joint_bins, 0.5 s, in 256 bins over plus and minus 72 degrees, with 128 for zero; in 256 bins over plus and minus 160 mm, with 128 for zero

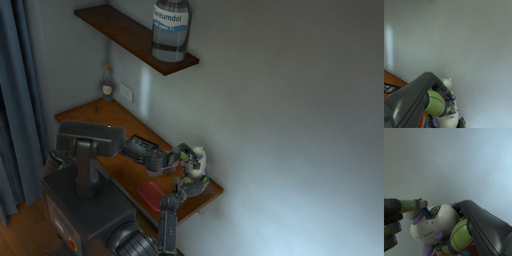R joints 19 6 -42 106 -39 -51 135, 560 22 136, 71 69 -14, 70 -72 0, 73, tips 14 3 125, 20 92 126, 4 90 126, -12 85 121, -28 104 102. L joints 66 26 -70 121 4 -95 131, 543 23 232, 65 -52 -56, -71 -68 -20, 3, tips 14 -33 125, 16 -57 126, 6 -44 68, -10 -41 60, -21 -40 54. Torso joints 398. Base. Camera -328 -639 1271, 61 49 -62, 71 -69 14

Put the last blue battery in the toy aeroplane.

128 128 128 128 128 128 128 155 128 128 128 128 128 128 128 128 128 128 128 128 128 128 128 125 128 129 128 126 131 132 0 128 128 128 128 128 128 128 128 128 128 128 128 128 128 128 128 128 128 128
